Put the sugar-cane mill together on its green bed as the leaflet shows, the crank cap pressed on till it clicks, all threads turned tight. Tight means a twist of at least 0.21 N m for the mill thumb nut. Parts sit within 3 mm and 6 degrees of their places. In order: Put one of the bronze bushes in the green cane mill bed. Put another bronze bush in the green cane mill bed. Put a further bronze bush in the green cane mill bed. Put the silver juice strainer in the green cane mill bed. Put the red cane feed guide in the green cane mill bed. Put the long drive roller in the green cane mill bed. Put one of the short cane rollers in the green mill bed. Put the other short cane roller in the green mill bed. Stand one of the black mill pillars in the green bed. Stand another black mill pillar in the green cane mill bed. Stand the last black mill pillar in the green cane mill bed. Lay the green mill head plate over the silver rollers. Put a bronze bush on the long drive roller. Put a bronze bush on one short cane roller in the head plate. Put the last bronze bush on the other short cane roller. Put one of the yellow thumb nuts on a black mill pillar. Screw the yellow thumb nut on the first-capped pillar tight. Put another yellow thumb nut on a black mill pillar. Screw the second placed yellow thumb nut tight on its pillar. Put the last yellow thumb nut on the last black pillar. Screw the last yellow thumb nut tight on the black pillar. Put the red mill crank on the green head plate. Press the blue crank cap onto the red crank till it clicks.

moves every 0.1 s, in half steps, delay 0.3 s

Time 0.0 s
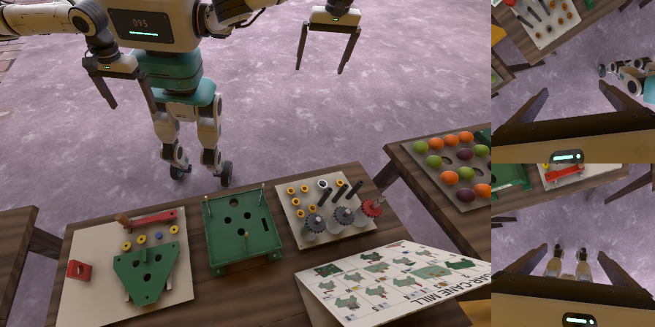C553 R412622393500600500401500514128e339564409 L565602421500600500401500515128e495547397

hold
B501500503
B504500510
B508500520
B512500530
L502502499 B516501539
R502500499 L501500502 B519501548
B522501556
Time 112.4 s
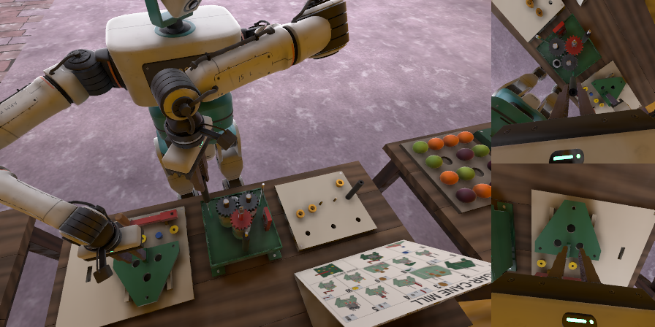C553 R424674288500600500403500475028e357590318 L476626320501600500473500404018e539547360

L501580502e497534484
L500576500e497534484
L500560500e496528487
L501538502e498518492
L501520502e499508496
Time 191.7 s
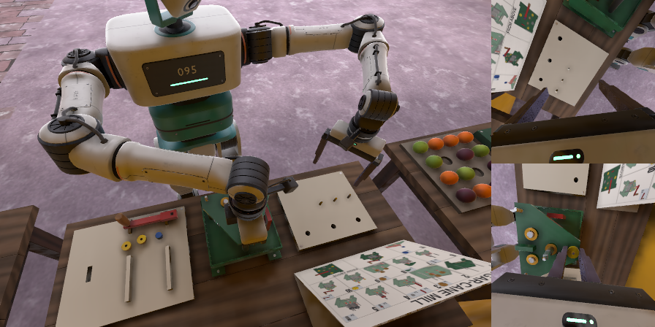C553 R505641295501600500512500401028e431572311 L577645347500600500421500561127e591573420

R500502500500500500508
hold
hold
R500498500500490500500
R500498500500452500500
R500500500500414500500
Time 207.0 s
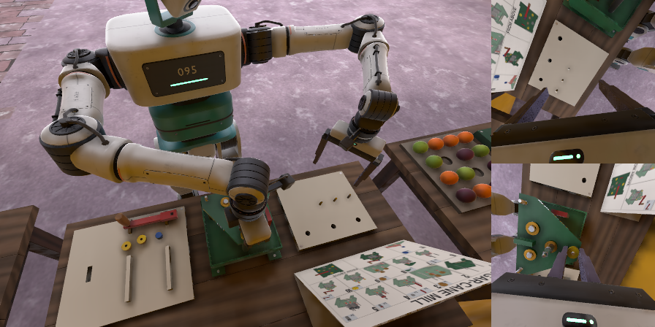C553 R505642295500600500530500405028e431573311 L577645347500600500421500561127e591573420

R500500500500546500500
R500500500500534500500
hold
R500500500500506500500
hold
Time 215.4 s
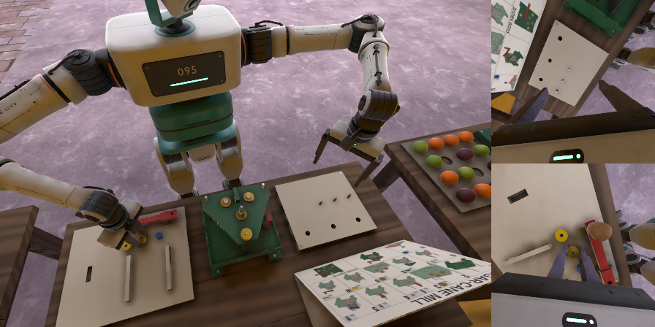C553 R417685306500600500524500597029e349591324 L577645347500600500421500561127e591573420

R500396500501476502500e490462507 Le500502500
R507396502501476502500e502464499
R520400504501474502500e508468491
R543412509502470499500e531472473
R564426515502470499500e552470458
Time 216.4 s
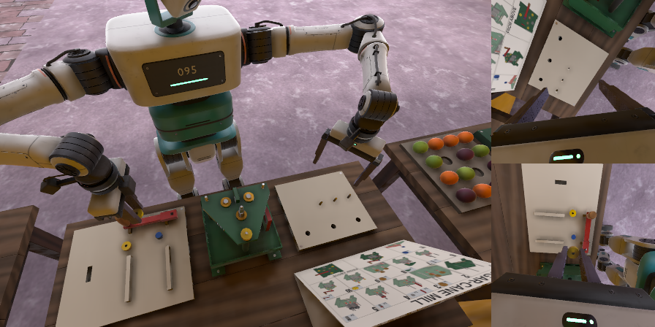C553 R439641310500600500476500597029e361574316 L577645347500600500421500561127e591573420

R602478522499476498500
R602476522501476497500
R600476522501476497500
R599476520499476498500
R599478520499476498500e600480503
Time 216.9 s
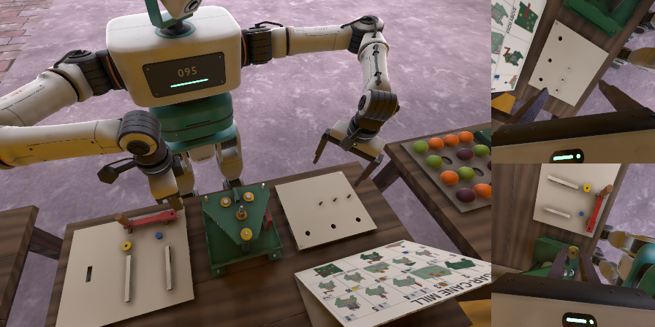C553 R463635316500600501456499590029e389570307 L577645347500600500421500561127e591573420

R600476522499476498500
R600476522499476498500
R602478522499476498500
R601478520499476498500
R599478520499476498500
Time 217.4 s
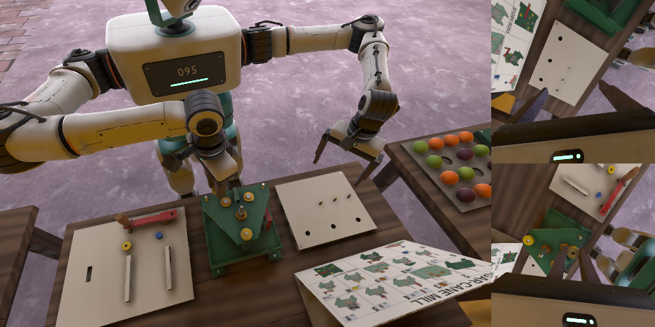C553 R491628322499600501437499577029e417565308 L577645347500600500421500561127e591573420

R592484519499476496500
R561502514497480497500
R529520505497486499500
R510520499499492498500
R503510497
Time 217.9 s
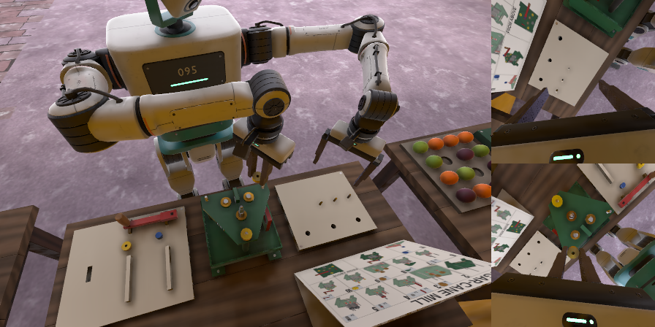C553 R515624328500600501421499562029e441564318 L577645347500600500421500561127e591573420

R502504499
R500502500
hold
hold
R501516504
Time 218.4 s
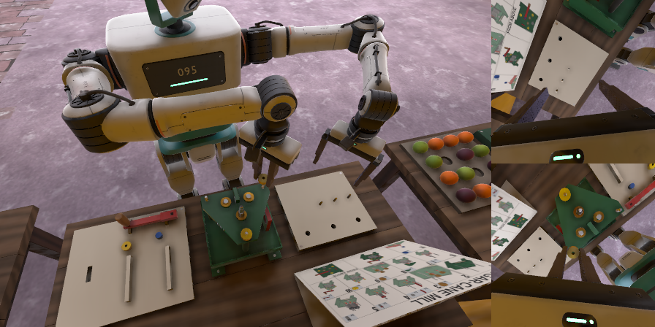C553 R516627328500600500419500559029e442566318 L577645347500600500421500561127e591573420

R503530510
R504538513
R504538513498498501500
R503530510
R501522502
R500522500
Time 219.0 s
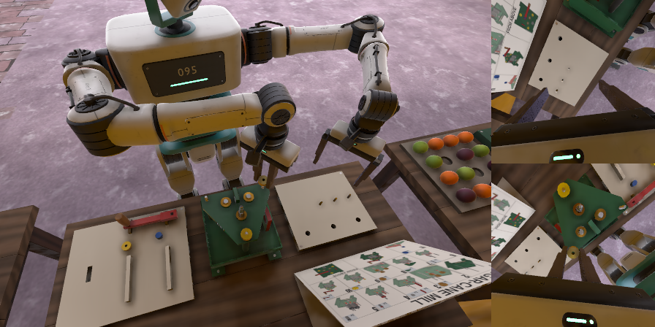C553 R517635330500600500419500559029e443570318 L577645347500600500421500561127e591573420

R500524500
R500514500
R500504500
hold
hold
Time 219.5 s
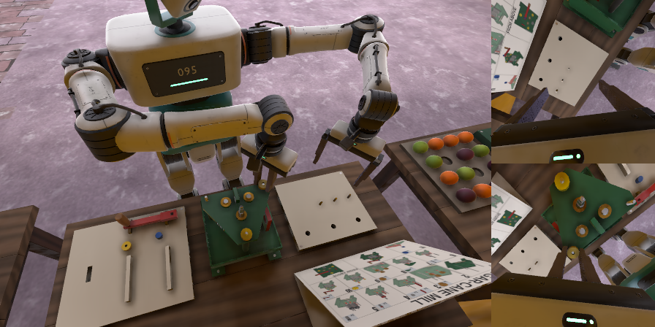C553 R517640330500600500419500558029e443572318 L577645347500600500421500561127e591573420

R500502500500544500500
R500502500500588500500
R500502500500606500500
R500502500500608500500
R500502500500606500500
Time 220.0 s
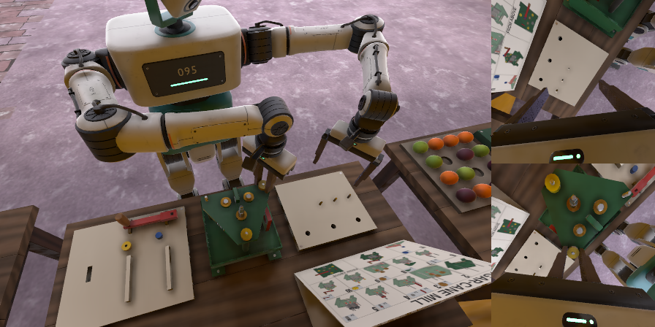C553 R517640330500600500441500581029e443572318 L577645347500600500421500561127e591573420

R500502500500606500500
R500502500500608500500
R500502500500608500500
R500502500500608500500
R500502500500606500500
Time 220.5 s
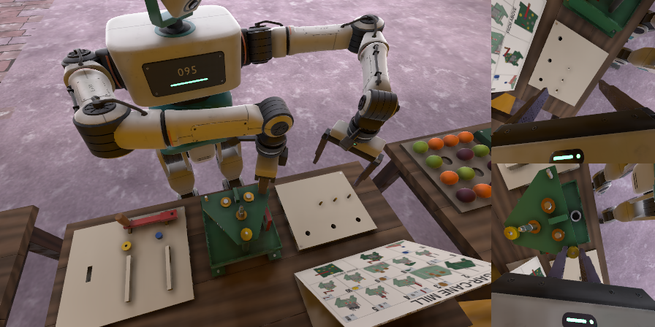C553 R517640330500600500536500593029e443569318 L577645347500600500421500561127e591573420

R500502500500606500500
R500502500500606500500e499482504
R500502500500606500500
R500502500500606500500
R500502500500606500500
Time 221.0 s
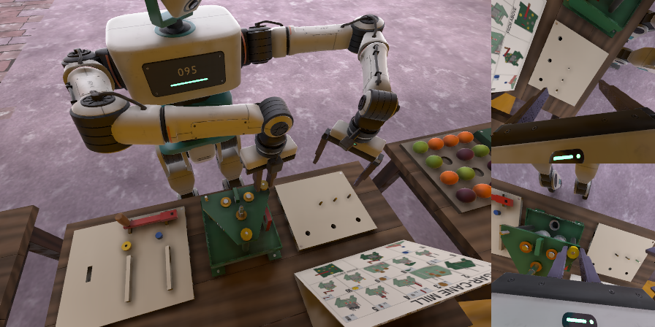C553 R517640330500600500598500520029e443566319 L577645347500600500421500561127e591573420

R500502500500606500500
R500502500500606500500
R500502500500598500510
R500502500500560500507
R500502500500522500500
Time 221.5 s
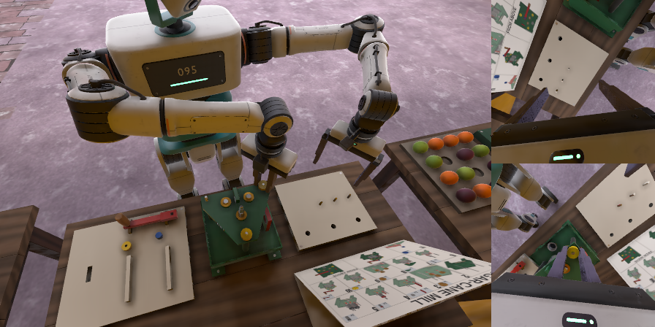C553 R517640330500600500569500428029e443562321 L577645347500600500421500561127e591573420

R500502500
R500500500500492500500
R500500500500454500500
R500500500500412500500
R500500500500394500500
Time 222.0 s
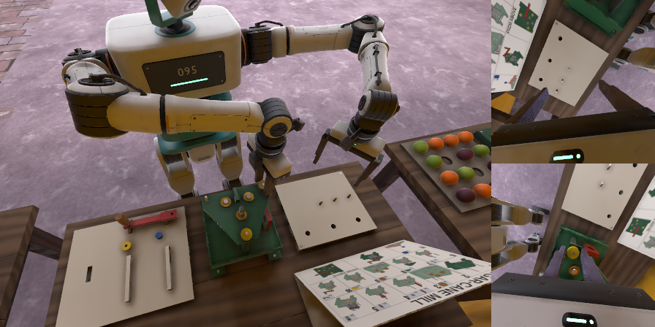C553 R517641330500600500553500415036e444561321 L577645347500600500421500561127e591573420

R500500500500392500500
R500500500500392500500
R499498498499392498500
R499500498500390500500
R500500500500390500500
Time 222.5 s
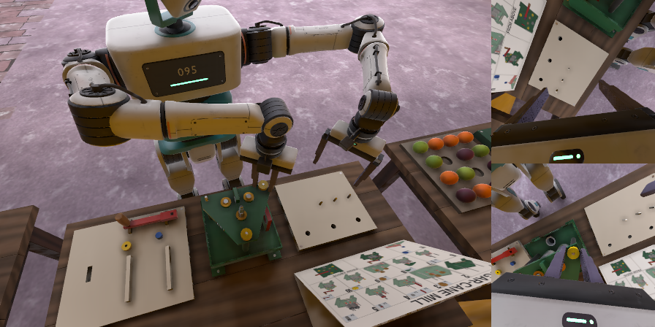C553 R517641331500600500599500487036e443565320 L577645347500600500421500561127e591573420

R501500502500392500500
R500500500500392500500
R500500500500390500500
R500500500500390500500
R500500500500392500500
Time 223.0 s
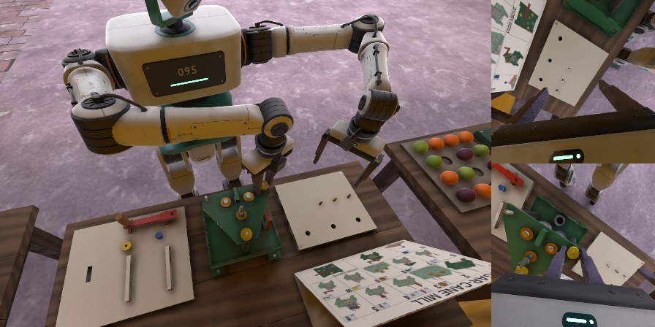C553 R517640330500600500553500585036e443569319 L577645347500600500421500561127e591573420

R500500500499392498500
R500500500500392500500
R500500500500392500500
R500500500500390500500
R500500500500390500500
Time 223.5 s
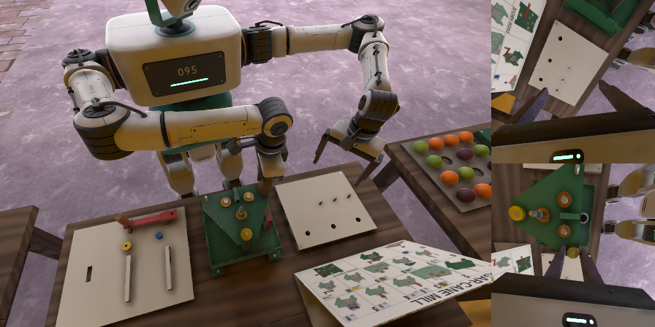C553 R517640330500600500465500594036e443571318 L577645347500600500421500561127e591573420

R500500500500392500500
R500500500500392500500
R500500500500390500500
R500500500501390502500
R500500500500392500500
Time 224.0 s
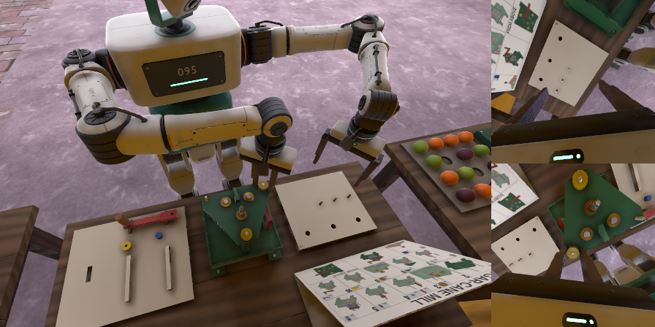C553 R517640330501600500400501508036e443574317 L577645347500600500421500561127e591573420

R501500502500392500500
R500500500498392501500
R500500500500392500500
R500500500500390500500
R500500500500398500500
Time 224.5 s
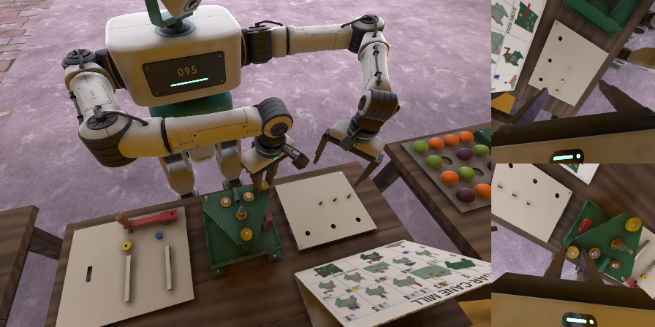C553 R517640330500600500434500425036e443575317 L577645347500600500421500561127e591573420

R500500500500436500500
hold
hold
R500500500500500500464
hold
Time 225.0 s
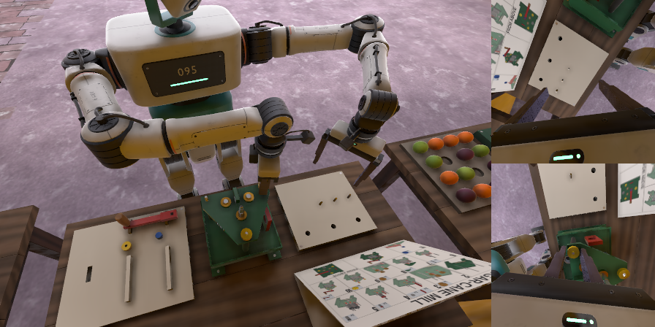C553 R517640330500600500497500400036e443576317 L577645347500600500421500561127e591573420

hold
hold
R500500500500508500500
R500500500500546500500
R500500500500586500500
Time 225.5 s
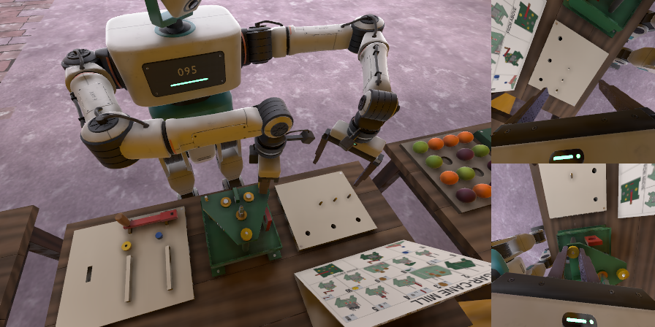C553 R517640330500600500497500400028e443576317 L577645347500600500421500561127e591573420

R500500500500606500500
R500500500500610500500
R500500500500608500500
R500500500500608500500
R500500500500610500500
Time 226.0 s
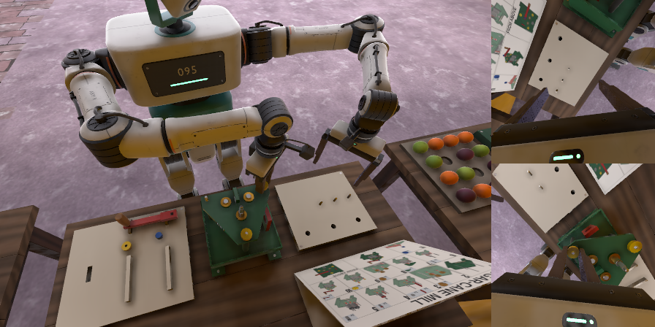C553 R517640330500600500430500429028e443575317 L577645347500600500421500561127e591573420

R500500500500610500500
R500500500500608500500
R500500500501608502500
R500500500501610502500
R500500500500610500500
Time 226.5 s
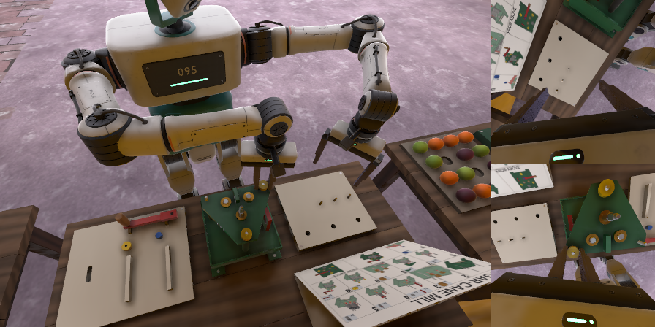C553 R517640331500600500403500523028e443574317 L577645347500600500421500561127e591573420

R498500501500608500500e501486502
R498500501500608500500
R498500501500610500500
R498500501500610500500
R498500501500608500500
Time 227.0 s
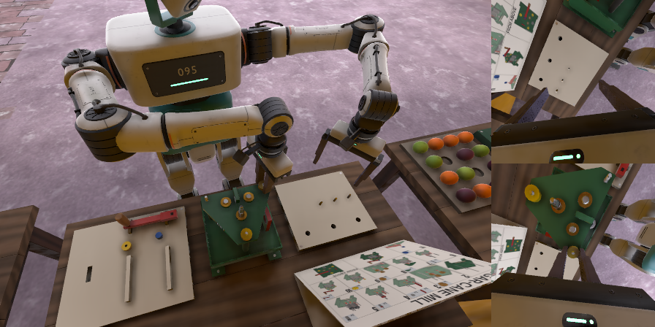C553 R517640330500600500479500598028e443571318 L577645347500600500421500561127e591573420

R498500501500608500500
R498500501500610500500
R498500501500610500500
R498500501500608500500
R498500501500608500500
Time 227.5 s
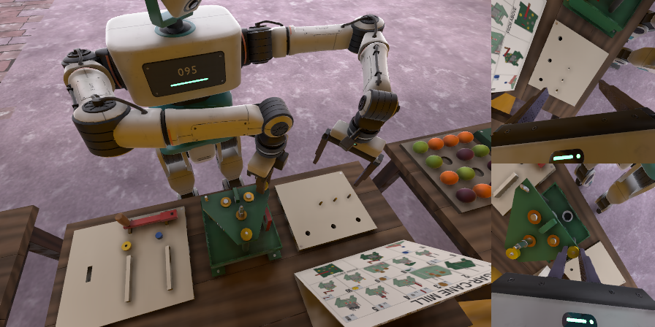C553 R517641330500600500566500575028e443569319 L577645347500600500421500561127e591573420

R499500503500610500500
R499500503500610500500
R501500502500608500500
R501500502500608500500
R501500502500608500500
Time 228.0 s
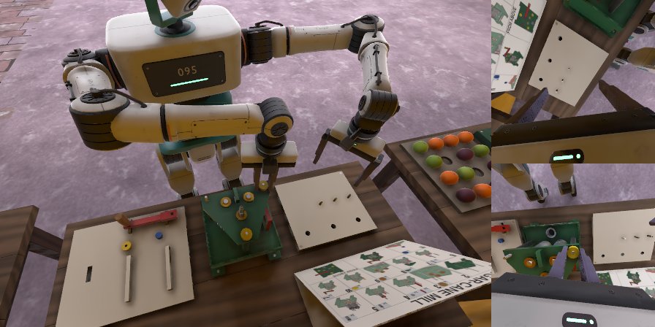C553 R517641330500600500596500472028e443565319 L577645347500600500421500561127e591573420

R501500502500602500500e501478508
R501500502500564500500
R500500500500522500500
hold
hold
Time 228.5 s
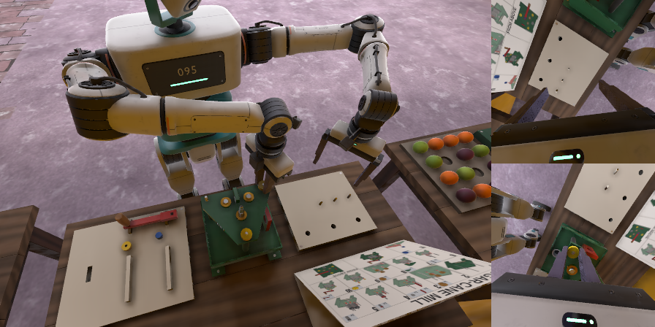C553 R517641330500600500548500412028e444561321 L577645347500600500421500561127e591573420

R501500502500500500510
R501500502500500500508
hold
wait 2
R499500498
R499500498500476500500
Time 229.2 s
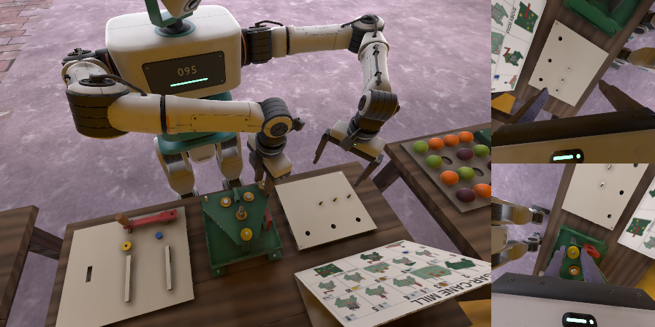C553 R517641331500600500548500412036e444561321 L577645347500600500421500561127e591573420

R499500498500432500500
R500500500500402500500
R500500500500392500500
R500500500500390500500
R499500498499392498500
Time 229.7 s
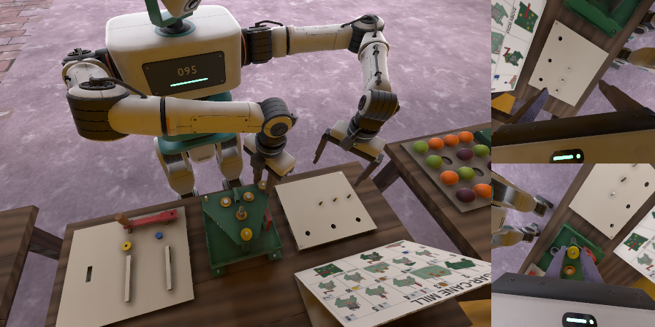C553 R517641330500600500580500440036e444563320 L577645347500600500421500561127e591573420

R500500500500392500500
R500500500500392500500
R502500499500390500500
R499502498500390500500
R500500500500392500500
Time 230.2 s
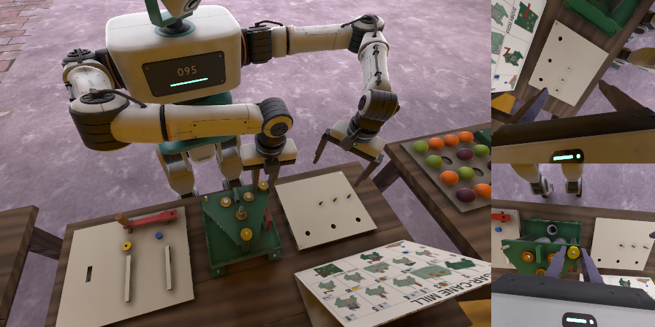C553 R517640331500600500593500538036e443567319 L577645347500600500421500561127e591573420

R500500500500392500500
R500500500500392500500
R500500500500392500500
R500500500500390500500
R500500500500390500500
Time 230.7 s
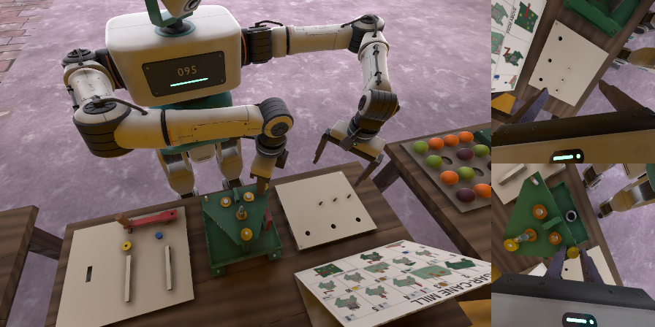C553 R517641330500600500515500599036e443570318 L577645347500600500421500561127e591573420

R500500500500392500500
R501500502500392500500
R500500500500390500500
R500500500500390500500
R500500500500392500500
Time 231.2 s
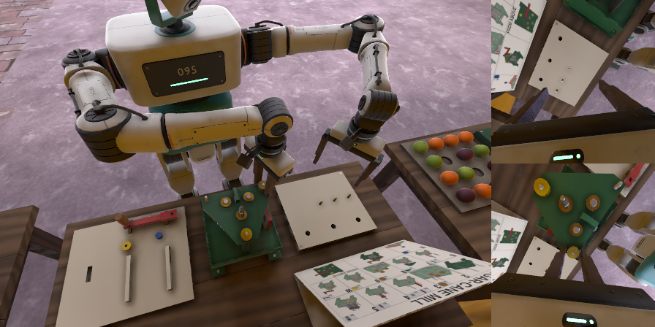C553 R517641331500600500423500564036e443573318 L577645347500600500421500561127e591573420

R500500500501392502500
R500500500501392502500
R500500500500390500500
R500500500499390498500
R500500500500392500500
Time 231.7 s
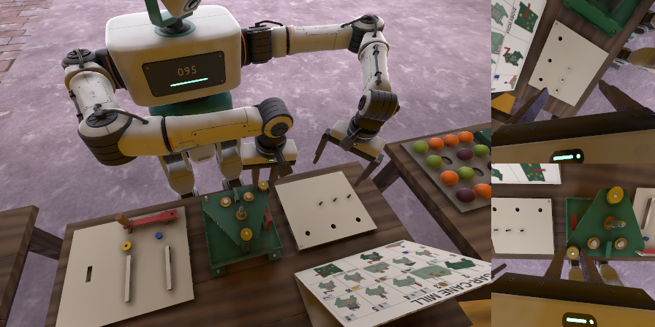C553 R517641330500600500405500467036e443575318 L577645347500600500421500561127e591573420

R500500500500392500500
R500502500500392500500
R500502500500416500500
R500500500498458501500
hold
